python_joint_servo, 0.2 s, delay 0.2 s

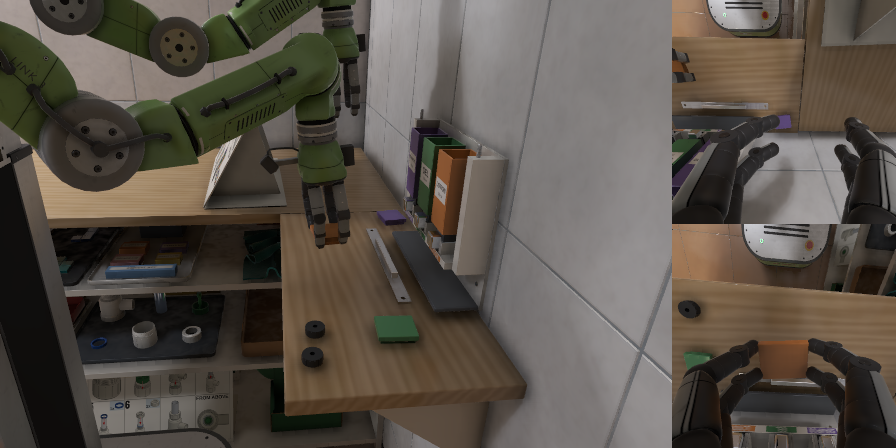R joints -32 -12 37 83 131 129 70, 423 6 93, 11 2 -99, -10 100 1, 51, tips 18 -34 146, 18 33 146, -18 33 146, -18 -33 146. L joints 8 -20 75 68 72 -161 -27, 481 249 247, 11 0 -99, 1 100 0, 72, tips 18 75 146, 18 -13 147, -18 -13 147, -18 70 147. Torso joints 797. Base. Camera 344 -684 404, 12 91 -40, 99 -12 2
right.servo_j([-0.563, -0.201, 0.643, 1.449, 2.294, 2.243, 1.219])
right.gripper.move(0.051)
right.move_thumb(0.018, -0.034, 0.146)
right.move_index(0.018, 0.033, 0.146)
right.move_middle(-0.018, 0.033, 0.146)
right.move_ring(-0.018, -0.033, 0.146)
left.servo_j([0.135, -0.348, 1.314, 1.190, 1.263, -2.811, -0.464])
left.gripper.move(0.072)
left.move_thumb(0.018, 0.075, 0.146)
left.move_index(0.018, -0.013, 0.147)
left.move_middle(-0.018, -0.013, 0.147)
left.move_ring(-0.018, 0.070, 0.147)
torso.move(0.797)
base.move(0.000, 0.000, 0.000)

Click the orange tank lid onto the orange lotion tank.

right.servo_j([-0.454, -0.099, 0.907, 1.255, 2.042, 2.591, 0.890])
right.gripper.move(0.035)
right.move_thumb(0.018, -0.023, 0.144)
right.move_index(0.018, 0.016, 0.142)
right.move_middle(-0.018, 0.016, 0.143)
right.move_ring(-0.018, -0.015, 0.142)
left.servo_j([0.135, -0.349, 1.315, 1.190, 1.263, -2.812, -0.464])
left.gripper.move(0.071)
left.move_thumb(0.019, 0.075, 0.146)
left.move_index(0.018, -0.013, 0.146)
left.move_ring(-0.018, 0.070, 0.146)
